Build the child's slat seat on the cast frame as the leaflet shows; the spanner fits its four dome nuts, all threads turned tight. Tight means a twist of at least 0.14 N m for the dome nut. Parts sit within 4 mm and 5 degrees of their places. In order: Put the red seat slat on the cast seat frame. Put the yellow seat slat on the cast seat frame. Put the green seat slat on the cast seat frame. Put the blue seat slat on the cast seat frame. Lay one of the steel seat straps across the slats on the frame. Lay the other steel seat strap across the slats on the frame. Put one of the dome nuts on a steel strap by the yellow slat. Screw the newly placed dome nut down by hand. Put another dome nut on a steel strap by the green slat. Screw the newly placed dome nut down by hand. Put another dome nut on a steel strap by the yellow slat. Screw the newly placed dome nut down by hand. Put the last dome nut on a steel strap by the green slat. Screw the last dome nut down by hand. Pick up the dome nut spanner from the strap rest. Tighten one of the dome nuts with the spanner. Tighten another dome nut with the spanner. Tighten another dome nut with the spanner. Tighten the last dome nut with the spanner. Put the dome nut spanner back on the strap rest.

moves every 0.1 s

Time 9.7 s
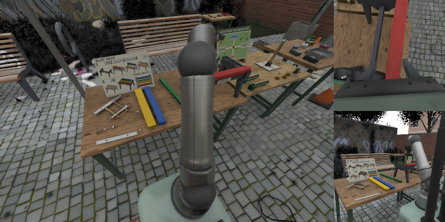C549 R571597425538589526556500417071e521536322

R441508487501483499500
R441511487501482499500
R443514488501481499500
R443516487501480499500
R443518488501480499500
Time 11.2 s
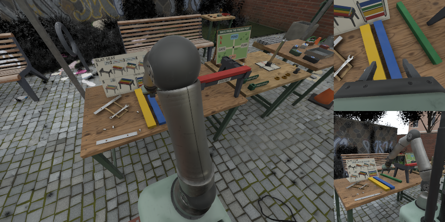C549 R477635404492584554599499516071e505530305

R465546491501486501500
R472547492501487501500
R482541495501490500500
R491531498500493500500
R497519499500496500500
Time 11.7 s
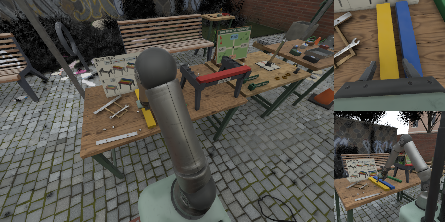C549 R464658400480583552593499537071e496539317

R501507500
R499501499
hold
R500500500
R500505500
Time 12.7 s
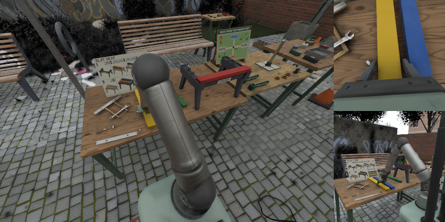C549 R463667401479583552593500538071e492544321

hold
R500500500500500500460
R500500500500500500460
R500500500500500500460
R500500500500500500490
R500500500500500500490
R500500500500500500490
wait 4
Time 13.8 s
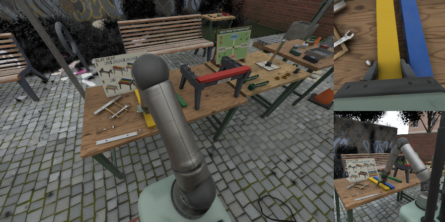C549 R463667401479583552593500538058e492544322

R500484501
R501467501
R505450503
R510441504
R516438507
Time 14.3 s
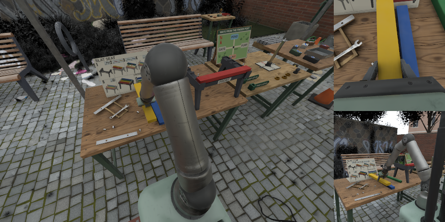C549 R465648401479583551593500538058e504534314

R521440509501502501500
R526444512501507501500
R531447513502511501500
R535452515502514501500
R538456516501516500500
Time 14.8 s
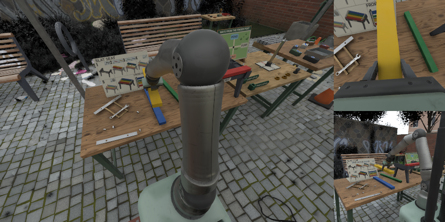C549 R479622407485583553597500526058e518526302

R540460517501517500500
R542464517501518500500
R544468517501519500500
R544471517501519500500
R545474517502519500500
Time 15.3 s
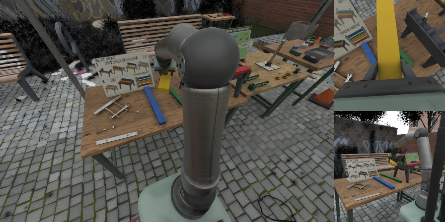C549 R504600417507584554599500487058e519525300

R547477518502519500500
R547480518501519500500
R548482518501520499500
R548484517501520499500
R548486517501519500500
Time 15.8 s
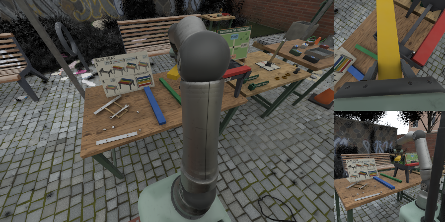C549 R531590426527584547587500450058e520529309

R549489518501519500500e507513526
R550491518501519499500
R551494518501519499500
R551497519501519499500
R553502520501518499500
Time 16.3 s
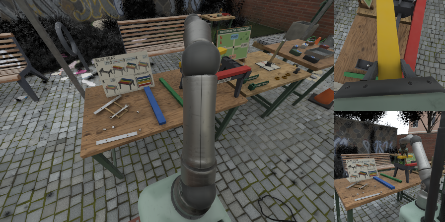C549 R559587436542584533562500421058e524539327

R552507519501516499500
R548515517501514499500
R540521515501513499500
R525523510501509499500
R511519504501505498500
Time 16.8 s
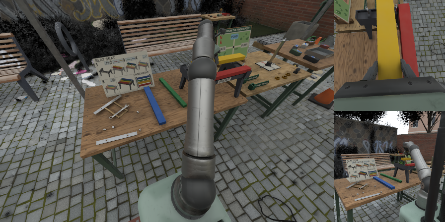C549 R582597444549585521539500408058e533557344

R503509500501503498500
hold
hold
hold
hold
R499511500
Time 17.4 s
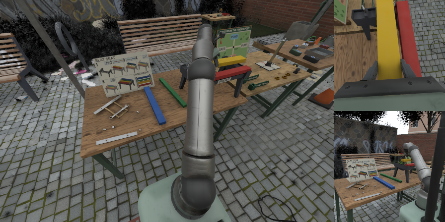C549 R583600444550584520537500407058e533558345

R498522500501499498500
R498522499
R500514499
R504508501
R506505502
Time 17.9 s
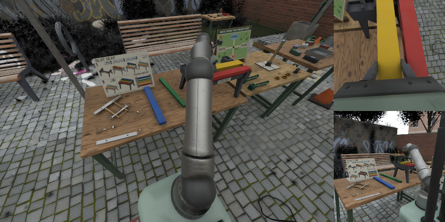C549 R583610445551583521537500407058e531557345

R504503501
R501503500501500498500
R498503500
R498503499501500498500
hold
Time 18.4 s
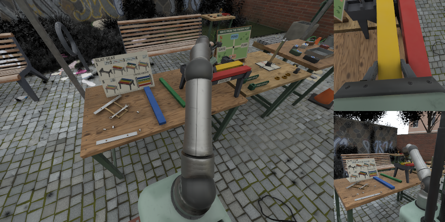C549 R584612445553582522537500407058e530557345

hold
hold
R500501500499500500510
R500500500499500500508
R500500500500500501500
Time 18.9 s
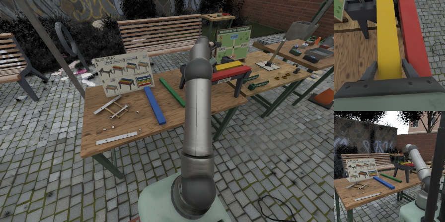C549 R584612445553582521537499407066e530558345

hold
R500496500500500500500
R500485500
R495475499
R486470496
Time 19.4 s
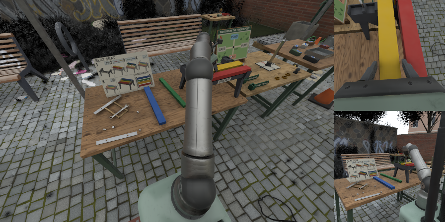C549 R583606445553582521537500407066e530557344

R471471493500500500540
R456476489500500500540
R447485488500496500538
R445492488500490499500
R445500489500483499500
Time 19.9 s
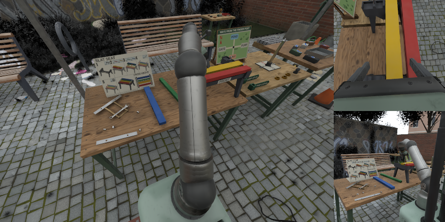C549 R559595439551582525544500410109e519546334

R445507490500478499500
R447514491501475499500e493477469
R450520492501474499500e498481473
R455526494501472499500
R460532495501472499500
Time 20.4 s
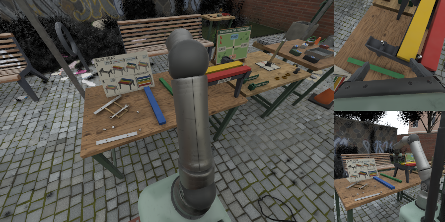C549 R531604435536580548580500441109e515535319

R466538496501472500500
R471542498501471500500
R478545499502471500500
R483548500502472500500
R489551501501473500500
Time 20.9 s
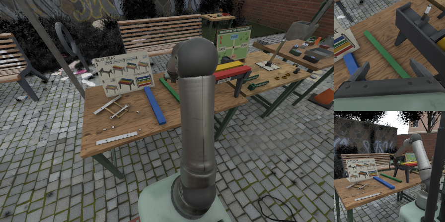C549 R517625434509578561599499486109e521535320

R495553502501473500500
R499551502501476501500
R503548503501479501500
R504540503501484501500
R505529503501489501500
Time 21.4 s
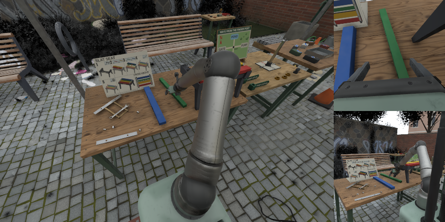C549 R515654435480577561594499533109e545548334

R503517502501494501500
R503507501
hold
hold
R500511500499500500500
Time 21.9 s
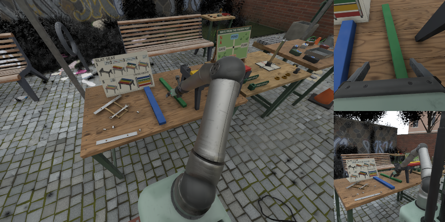C549 R516658435476576560593500538109e551552337

R499521501
R499522501
R499515500
R500509500
hold
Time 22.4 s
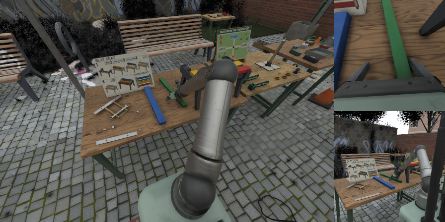C549 R516667435476577559592500538109e549557341

hold
R500500500500500500460
R500500500500500500460
R500500500500500500460
R499500499500500500460
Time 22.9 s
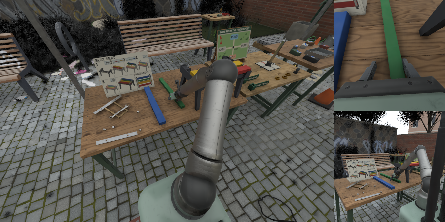C549 R516667436476577560593500538064e549557341

R499500499500500500460
R500500500500500500465
hold
hold
hold
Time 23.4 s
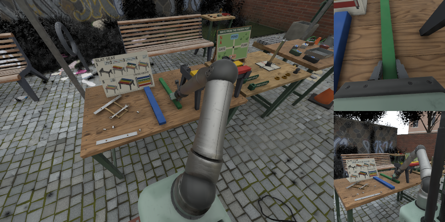C549 R515667435476577559592500538034e549557341

R498485500500503500500
R495468499500506500500
R492454498501509500500
R492449497501512500500
R491445496501515500500
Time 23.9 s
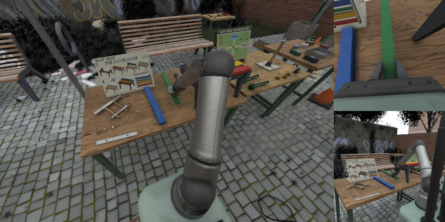C549 R513650434485577561597500525034e537545332

R492445496501516500500
R494446498501517500500e464478470
R496447499501518500500
R497447499501519500500
R499448499501518500500
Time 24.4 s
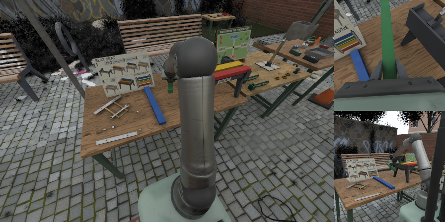C549 R510621433506578563600500490034e517533317

R503449501501518500500
R507450503501519500500
R511451505501519500500
R518454508501519499500
R528463512501519499500
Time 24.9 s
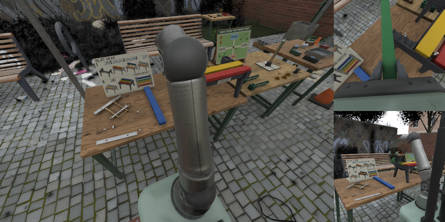C549 R515594434529578555589500454034e511532314

R536472516501519499500
R544482519501519499500
R547492520501518499500
R549501521501518499500
R549506521501518499500
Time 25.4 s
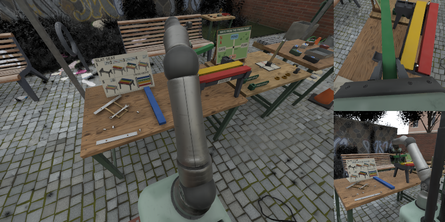C549 R539586444547579541566499425034e512543330

R549510521501517499500
R549513520501516499500
R545516519501514499500
R539519518501512499500
R528517513501508499500
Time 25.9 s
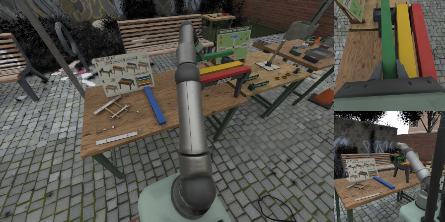C549 R562594453556579526543499410034e524567351

R516515507501505499500
R505506503
hold
hold
R500498500501500498500
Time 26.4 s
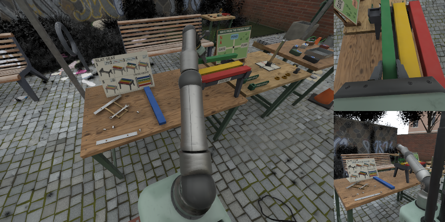C549 R568600456558579523537499407034e527574355

hold
hold
hold
hold
R500511500
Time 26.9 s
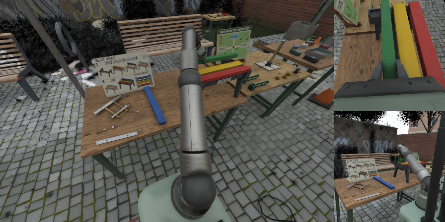C549 R568600456559578523537500407034e526573354

R500522499
R499522499
R500516500
R503510501
R505504502
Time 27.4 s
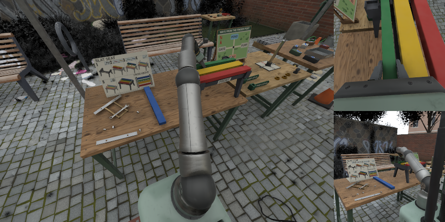C549 R569609456559578523537499407034e523570353

R504503501501500499500
R501505501501500498500
R499504500501500498500
R499504499501500498500
R498502499
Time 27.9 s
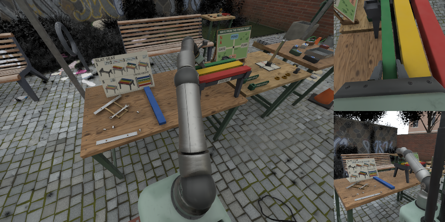C549 R569612456560576524537500407034e522569353

R499500500500500500500
hold
hold
R500500500500500501510
R500500500500500501508
hold
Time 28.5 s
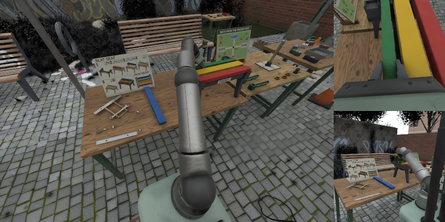C549 R569612456560576524537500407034e522570353

hold
hold
hold
R500495499
R500484499
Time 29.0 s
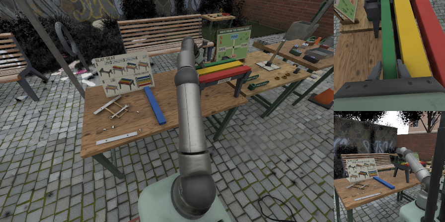C549 R569612456560577524537500407042e522569352

R499472499498499499500
R496465498494496497500
R486464492490494495540
R473465483486492493540
R461474477483490491540
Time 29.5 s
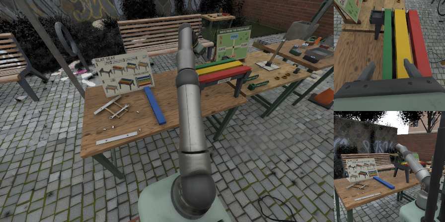C549 R563594452563575518544484412082e522572354

R455487474482489490528
R453498473481488489500
R454506473481488487500
R456511474482487485500
R458514475482487484500
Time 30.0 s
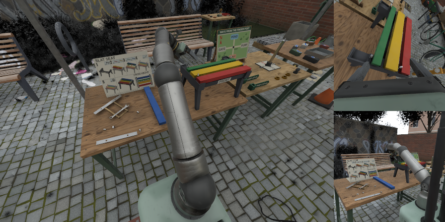C549 R540592439575566510554449433110e501560342

R460517476482488484500e468494481
R461521477483488483500e470496482
R464524478485487482500
R467528480486487482500
R476533483487488482500
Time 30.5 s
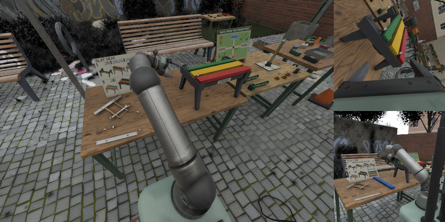C549 R517605426591539515541414471110e483558332

R489538488488489481500
R509535497490489482500
R530526508491489483500
R543515515492490484500
R544508518494491486500
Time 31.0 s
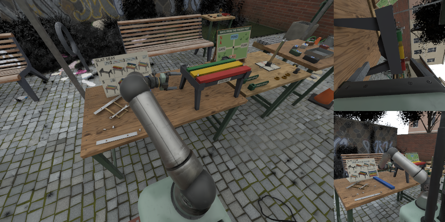C549 R523620425595513528516401493110e476566333

R538502516496493489500
R528500512497495492500
R516499507498497496500
R506499503
R502499501
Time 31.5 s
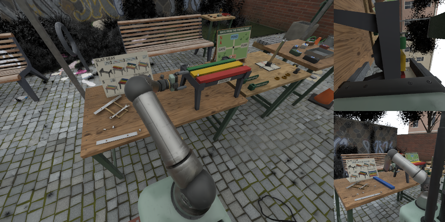C549 R538621432593500537500400500110e477569336

hold
hold
R507500503
R515500506
R521501508500500499500
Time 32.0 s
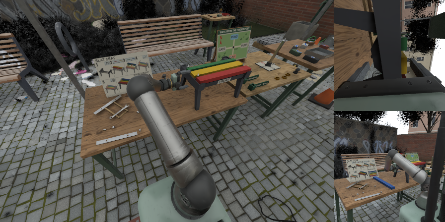C549 R543621434593500537500400500110e479569337

R522501509
R523500510
R522499509
R519500507
R513500505501500499500
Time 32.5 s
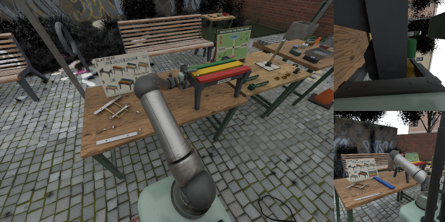C549 R555621438593499537499400500110e484572342

R504498501503500493500
R495496499505500487500
R491495497506500484500
R491493497507500484500
R491492496507500484500
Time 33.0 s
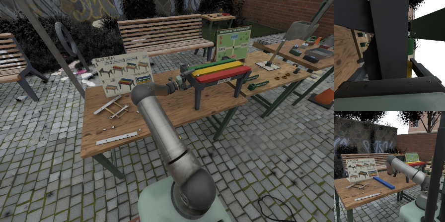C549 R552620437590476536478403491110e478583344

R490489496507500484500
R489489495505500490500
R488488494e496498497
R485488492501500497500e495493494
R482488490
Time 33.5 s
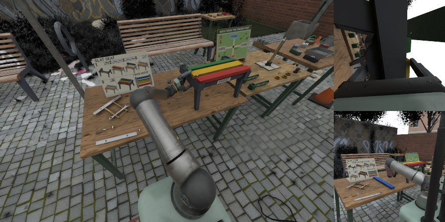C549 R548620435586462535465407486110e475589344

R478488489
R476488488
R472488486
R468488484
R466488482
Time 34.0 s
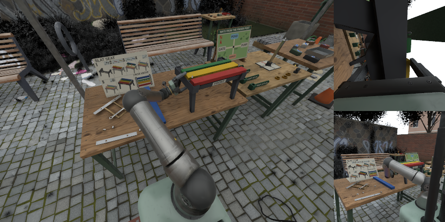C549 R538620429586462535465407486110e469587339

R466488482
R467488482
R467488482
R468488482
R468488482501501498500
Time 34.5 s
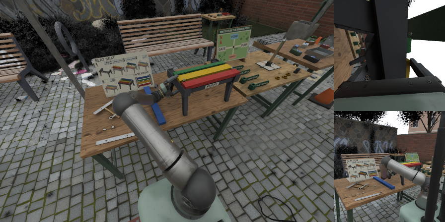C549 R524620421586462535465407486110e462584332

R468489482
R468489482
R473489485
R479489489
R487489493
